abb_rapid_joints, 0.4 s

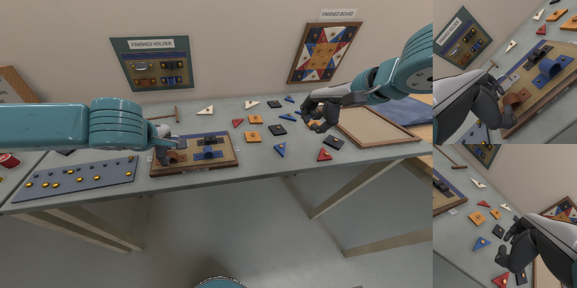R joints 142 78 -107 132 79 -77 55, 473 -309 131, 0 0 -100, 100 0 0, 4, tips 18 33 107, 18 61 108, 6 44 74. L joints 113 34 -94 125 58 -86 92, 502 85 49, 0 -2 -100, -100 3 0, 16, tips 17 -25 106, 17 -68 108, 6 -44 74. Torso joints 177. Base. Head -9 46. Camera 207 -13 381, 69 -11 -72, -15 -99 0
T_ROB_R: MoveAbsJ [142.0,77.9,-107.2,131.7,78.8,-77.5,55.2], vmax, fine, tool0;
T_ROB_R: g_MoveTo 4.4;
T_ROB_R: Set_thumb [17.9,32.8,106.5];
T_ROB_R: Set_index [17.9,60.7,108.2];
T_ROB_R: Set_middle [6.4,43.6,74.5];
T_ROB_L: MoveAbsJ [112.7,34.1,-94.3,125.4,58.4,-85.8,92.3], vmax, fine, tool0;
T_ROB_L: g_MoveTo 16.3;
T_ROB_L: Set_thumb [16.9,-24.8,106.1];
T_ROB_L: Set_index [17.0,-68.5,107.7];
T_ROB_L: Set_middle [6.3,-43.8,73.8];
Set_torso [177.5];
Set_base [0.0,0.0,0.0];
Set_head [-8.8,45.7];

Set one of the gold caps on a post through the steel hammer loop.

T_ROB_R: MoveAbsJ [142.0,78.0,-107.2,131.7,78.8,-77.5,55.1], vmax, fine, tool0;
T_ROB_R: g_MoveTo 4.0;
T_ROB_R: Set_thumb [18.0,32.8,106.5];
T_ROB_R: Set_index [17.8,60.5,108.0];
T_ROB_R: Set_middle [6.3,43.0,74.1];
T_ROB_L: MoveAbsJ [111.4,50.2,-94.1,129.5,61.3,-69.3,64.7], vmax, fine, tool0;
T_ROB_L: g_MoveTo 11.1;
T_ROB_L: Set_thumb [17.0,-29.6,105.1];
T_ROB_L: Set_index [17.3,-63.8,106.3];
T_ROB_L: Set_middle [6.3,-43.8,72.5];
